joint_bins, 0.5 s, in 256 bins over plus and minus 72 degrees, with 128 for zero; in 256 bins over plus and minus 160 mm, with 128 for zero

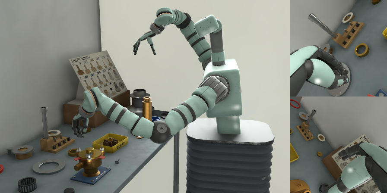R joints 147 49 -87 100 -107 104 -131, 404 1 442, 0 0 -100, 100 0 0, 81, tips 13 -10 103, 18 89 104, 3 90 105. L joints 48 49 1 77 91 -103 14, 602 394 146, 0 0 -100, -91 41 0, 6, tips 13 -31 105, 17 -49 105, 3 -49 105. Torso joints 241. Base. Camera 63 1647 667, 20 -95 -26, -98 -20 -1

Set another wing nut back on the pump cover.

128 128 128 129 128 128 128 255 128 128 128 128 128 128 128 128 128 128 130 137 108 138 123 98 0 128 128 128 128 128 128 128 128 128 129 128 128 128
